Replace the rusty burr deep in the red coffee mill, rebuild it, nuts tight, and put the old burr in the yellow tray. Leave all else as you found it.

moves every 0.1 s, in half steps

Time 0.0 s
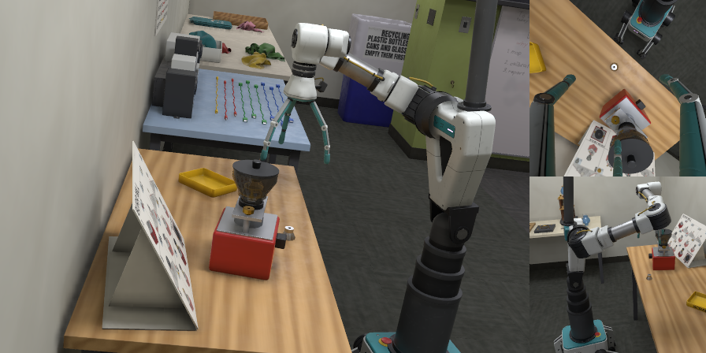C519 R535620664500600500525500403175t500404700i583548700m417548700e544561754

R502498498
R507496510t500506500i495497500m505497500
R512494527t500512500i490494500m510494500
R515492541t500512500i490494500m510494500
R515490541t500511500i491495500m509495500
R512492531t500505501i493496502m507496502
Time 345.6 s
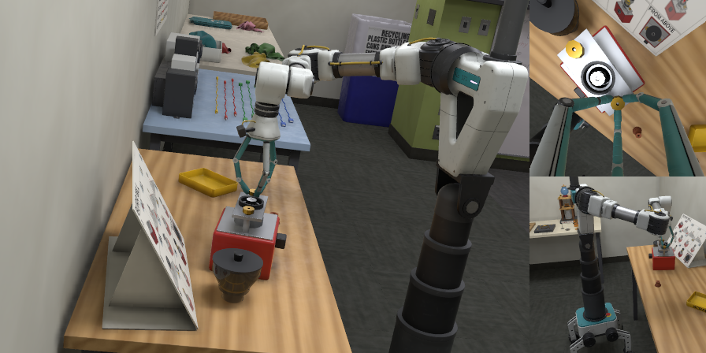C519 R516644647500600500468500595021t500483698i515508699m485508699e541575735

hold
hold
R502498498500498500500t500510497i484492494m516492494
R502498498500496500500t500504499i495497498m505497498
R502498498500494500500t500499500i501500500m499500500
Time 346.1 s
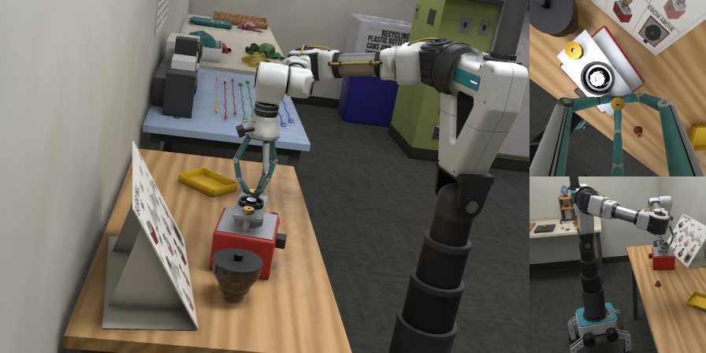C519 R516644647500600500468500595023t500482698i515509699m485509699e541575734

R502496500500486500500t500499500i501500500m499501500
R502492498500446500500t500498500i501501500m499501500
R502488498500398500500t500498500i502501500m499501500e498482504
R502486498500362500500t500497500i502501500m498501500e496474502
R502488498500344500500t500499500
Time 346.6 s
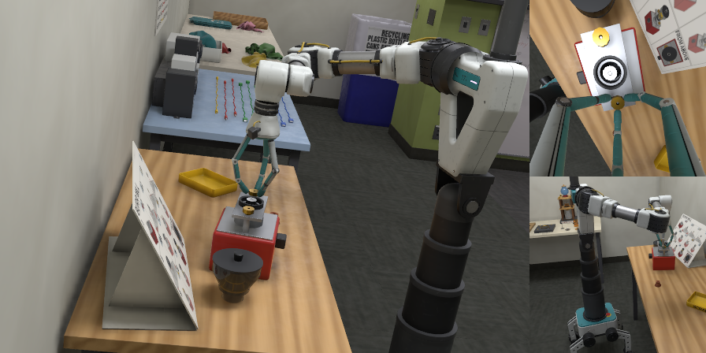C519 R515643647500600500425500566030t500478699i518510699m482510699e541573734

R502492500500338500500t500499500i502501500m498501500
R502496500500334500500i502501500m498501500
R502498500500334500500t500498501i502501500
R502498498500334500500m499501500e498482504
R504498498500334500500
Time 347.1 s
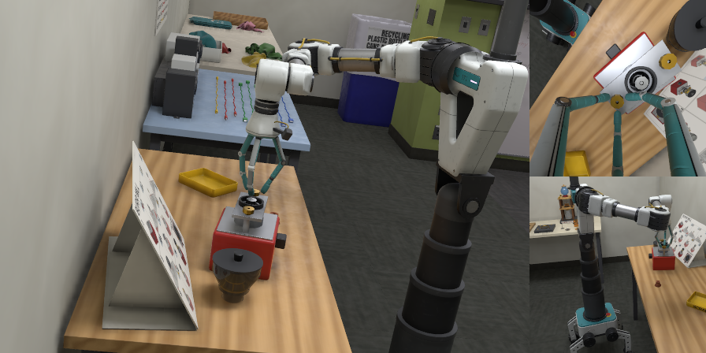C519 R515642647500600500407500463035t500476699i520511699m479512699e540570735

R504498498500334500500
R502496498500334500500
R502496498500334500500e498484500
R502498500502334500500
R502498500502334500500
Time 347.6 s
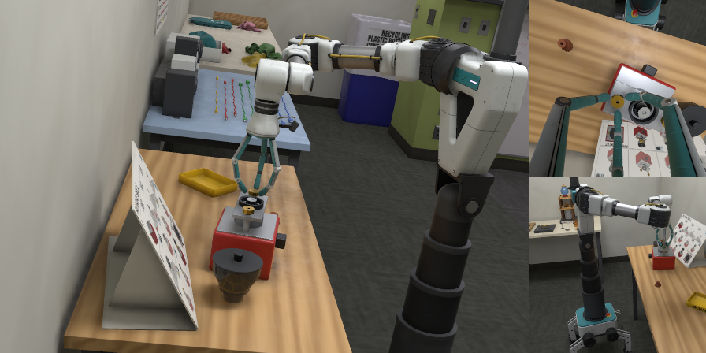C519 R515642647500600500493500400035t500476700i520512699m479512699e540567735

R502498500500334500500
R504498498500334500500e500486504
R504498498500334500500
R504498498500334500500
R502498498500334500500
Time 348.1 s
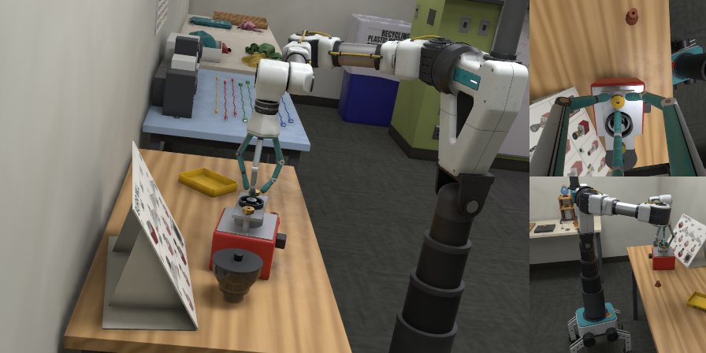C519 R515643647500600500587500450035t500476700i520512699m479512699e539564735

R502498500500334500500e500486504
R502498500500334500500
R502500498500334500500
R502506498500334500500
R502508498500342500500
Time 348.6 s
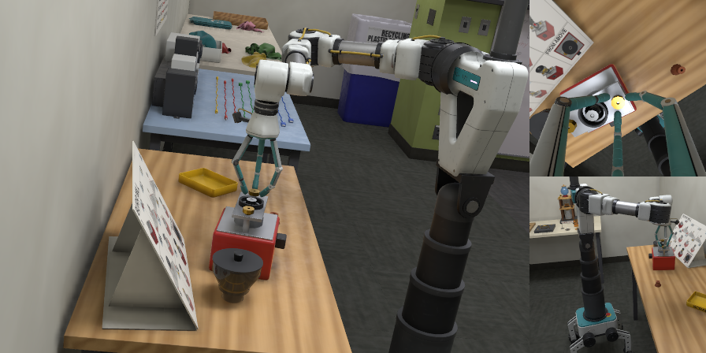C519 R515643647500600500583500556035t500476700i520512699m479512699e539562735

R502508498500384500500e500494502
R502504500500432500500
hold
hold
hold
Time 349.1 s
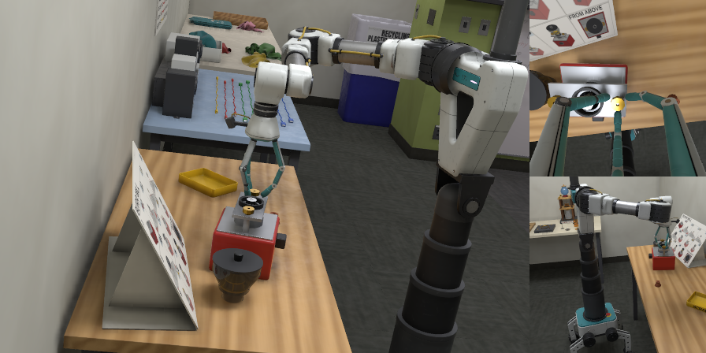C519 R515644647500600500554499584035t500476700i520512699m479512699e539561734

hold
Rt500503500i498499500m502499500
Rt500505500i496498500m504498500
Rt500505500m504498500
Rt500505500i496498500m504498500
R504498498t500505500i496498500m504498500
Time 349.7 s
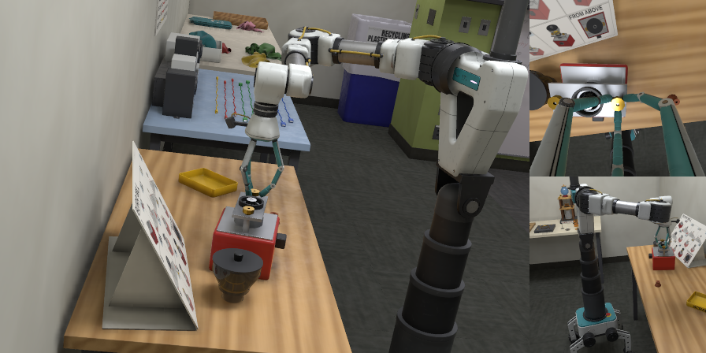C519 R515644647500600500555500584025t500482700i516509699m483510700e539561735

Rt500500499m500499500
Rt500504499i497498499m504497499
Rt500512496i487492495m514492495
Rt500517495i482490493m519489493
hold
R504496498500508500500
R504496498500546500500t500517494i480489492m521488491
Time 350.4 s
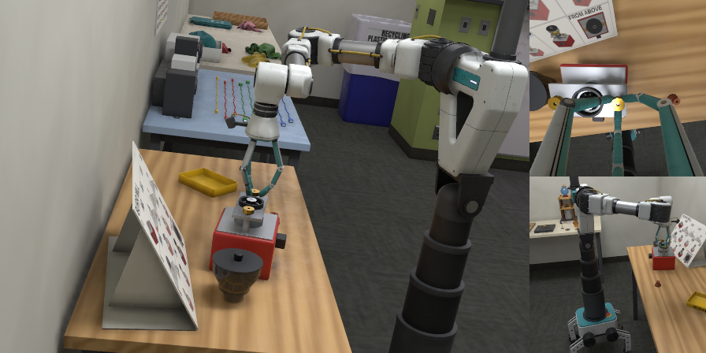C519 R515644647500600500556500583021t500484699i515508699m485509699e539561734

R504496498500592502500t500519493i478488490m523486490
R504496500500630502500t500520493i474487489m525484489
R504496500500648502500t500513496i480493493m516487493e505510508
R504496500500656500500i480494493m515486493
R502496498500658500500t500515495i479494492m516486492
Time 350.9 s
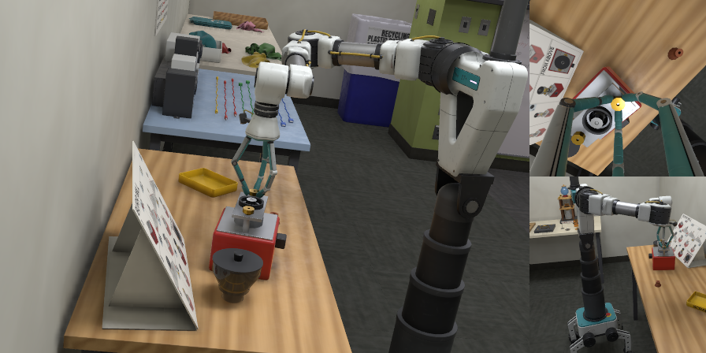C519 R515644647500600500599500510021t500484699i515507699m486510699e539563735

R502496498500658500500t500514495i480494493m515487493
R502496498500658500500t500516495i478492492m518486492e502510502
R504496496500658500500t500515495i479493492m517486492
R502496496500658500500t500517494i477491491m520485491
R502496496500658500500t500519493i474490489m522483489
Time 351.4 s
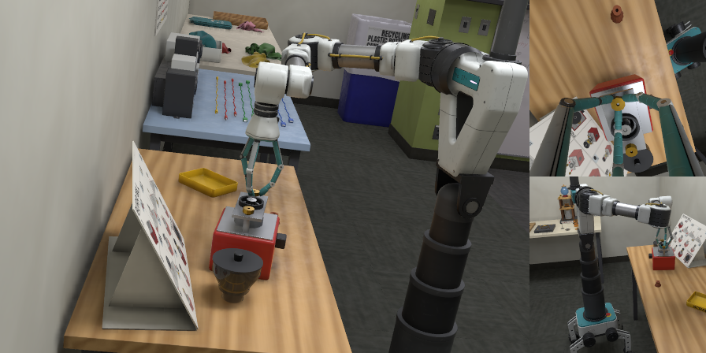C519 R515644647500600500558500418021t500484699i515507699m485510699e540566735

R502496496500658502500t500520493i473490489m523482489e502510500
R502496496500658502500
R502496496500658502500i473490489
R500496496500658500500
R500496496500658500500
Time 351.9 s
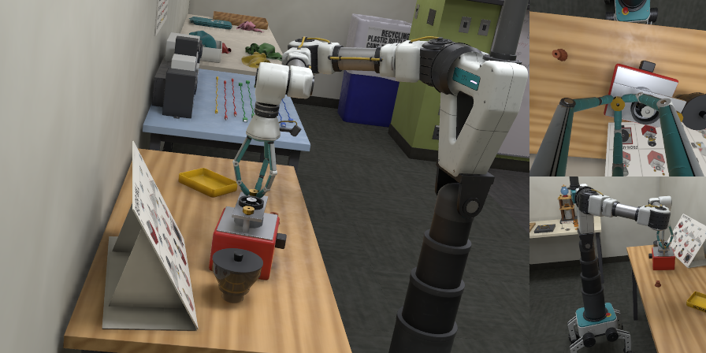C519 R516644647500600500457500410021t500484699i514507699m485509699e540569735

R500496498500658500500e504512502
R500496498500658502500
R500496498500660502500
R500496498500660502500
R500496498500658500500i473491489e504512504
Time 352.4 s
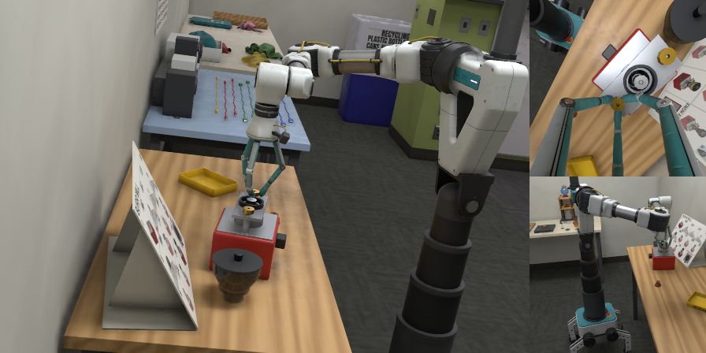C519 R516645647500600500400500494020t500484699i514507699m485509699e541572734

R500496500500656500500
R500496500500650500500
R500496500500640502500
R500496500502622502500
R502496500502604500500e502508502
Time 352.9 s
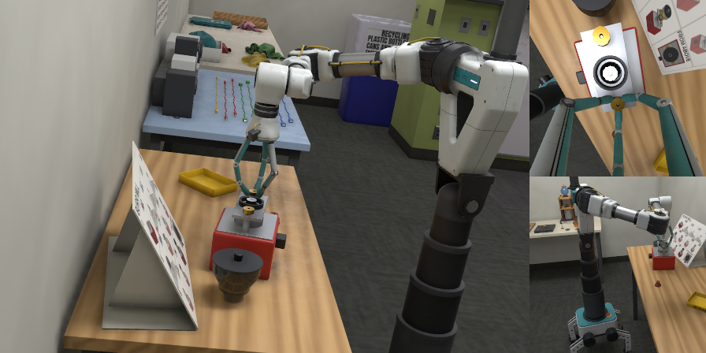C519 R515645647500600500437500577020t500484699i515505699m486511699e541575734

R502496500500584500500i471494489m523480489
R502496500500566500500
R502496500500544502500i470497489m520476489
hold
Ri469499489m519475489
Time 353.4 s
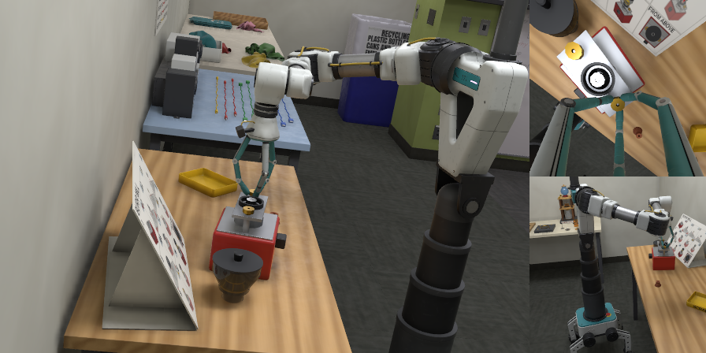C519 R515645647500600500468500595020t500484699i515504698m487512699e541576734

hold
Ri469501488m519473488
hold
R504496500500500500500t500514495i479495492m517484492
Rt500505499i492500498m505493498
R504496500500498500500t500499500i501500500m500501500
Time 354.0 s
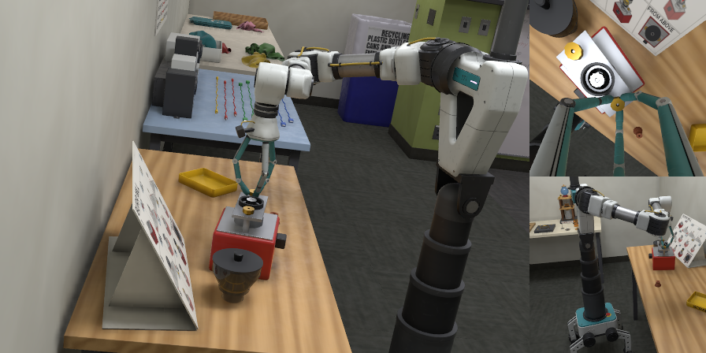C519 R515644647500600500468500595021t500484699i516504698m487512699e541576734

R502496500500496500500t500499500i501501500m499501500
R502496500500488500500t500499500i501502500m498501500
R504490500500458500500t500498500i501502500m497500500
R504486498500424500500t500496500i503504500m495501500
R504488498500396500500t500495500i503505500m496500500e496478502
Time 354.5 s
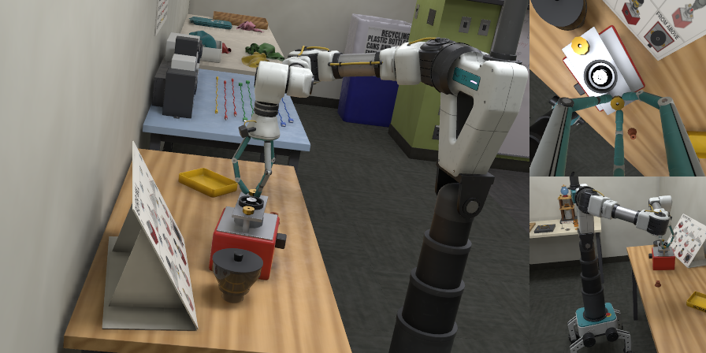C519 R515644647500600500452500588029t500480699i519506699m483514699e541575735

R504492498500382500500m497499500
R502500498500376500500i501503500
R504506498500382500500i500502501m499499500
R502506498500412500500
hold
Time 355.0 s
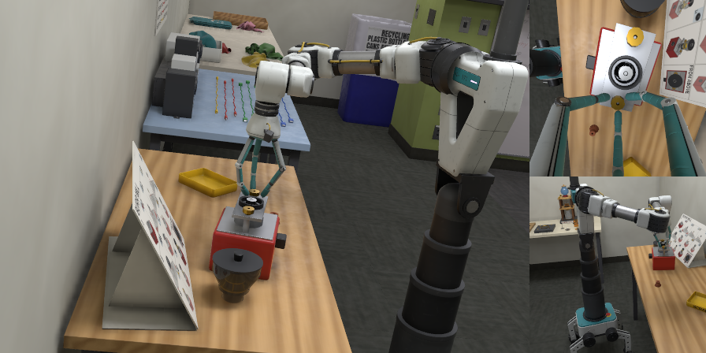C519 R516644647500600500405500530035t500476699i521512700m480513699e541573735

hold
hold
hold
hold
Rt500502500i497498500m502498500
Rt500504500i495497500m504497500
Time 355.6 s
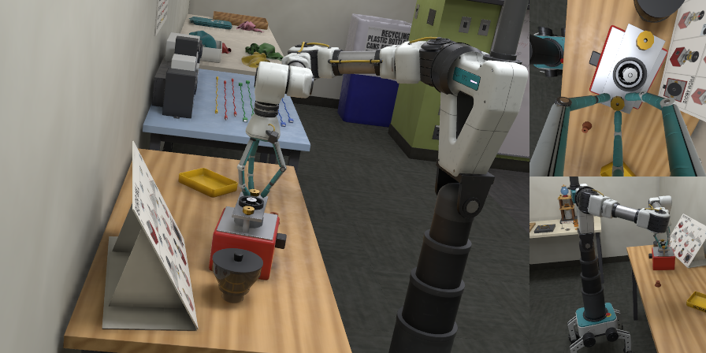C519 R515644647500600500402500521032t500477699i519511700m481511699e541573735

Rt500504500i495497500
Rt500504500i495497500m504497500
Rt500504500i495497500m504497500
Rt500504500i499500499m501500500
Rt500504499i493496497m506496498
Rt500512496i482490493m517490493
Rt500519492i473484488m527484488
Rt500521492i471484487m528484487
R502498500500504500500t500520492i472485487m528484487
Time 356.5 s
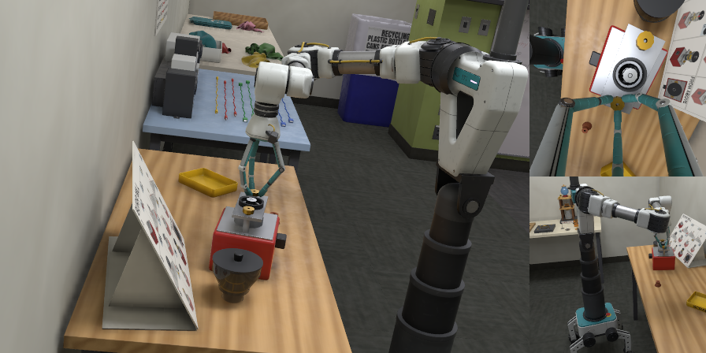C519 R515644647500600500402500521020t500484698i514507699m485509699e541573735

R502498500500526500500t500519493
R502496500500554500500
R502496500502582500500i472486487
R502496500502598500500i470488487m526482488e502506502
R502496498500596500500i468491487m524479488
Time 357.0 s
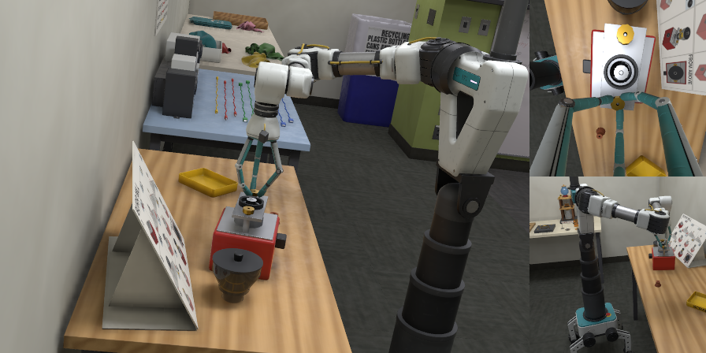C519 R516644647500600500416500554020t500484698i516502699m489513699e541574734

R502496498500582502500i467495487m521477488
R502496500500554502500i465498487m518473488
Ri465500487m516470488
Rt500519493i468504489m516468488
Ri469506490m516466488
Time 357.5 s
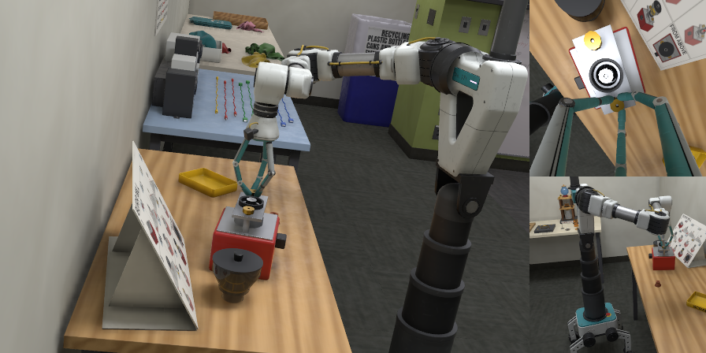C519 R515644646500600500441500580019t500485698i513498698m490516699e541575734

Ri468508489m516465487
Ri468509490m515464487
Rt500514495i478499492m516477490
Rt500506498i495493498m505492498
Rt500501500i502495500m500502500
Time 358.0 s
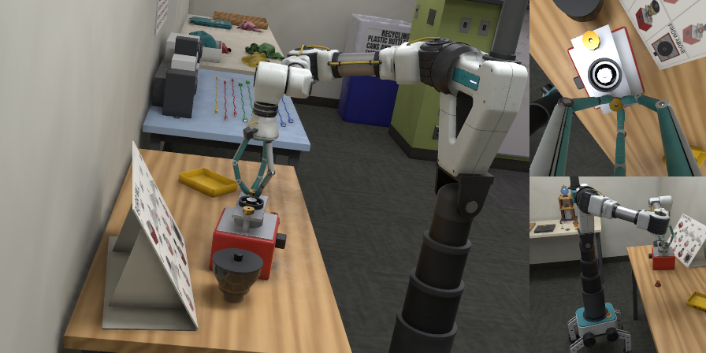C519 R515644647499600500441500581020t500482698i512507699m489514699e541575735

Rt500501500i502495500m499502500
Rt500500499i502495499m497502500
Rt500500499i502496499m497501500
Rt500496500i504500499m495501500
R504498498t500494501i505506500m494498501
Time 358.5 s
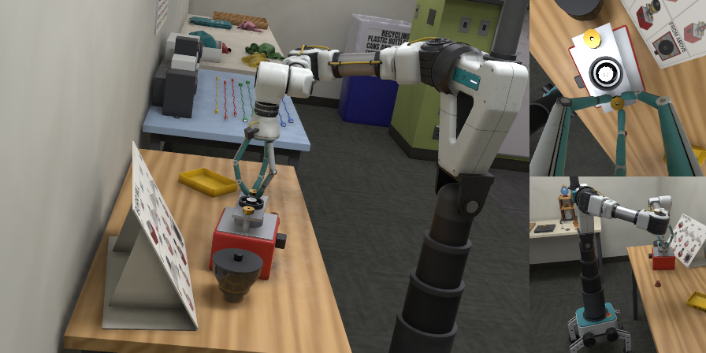C519 R515644647500600500441500581028t500480698i518503699m486517699e541575735

Rt500494501i505509500m495497500
R502498498500500500500t500499501i502507501m496497501
Ri499503500m498498500
hold
R504494498i499500500
R504484498m499499500
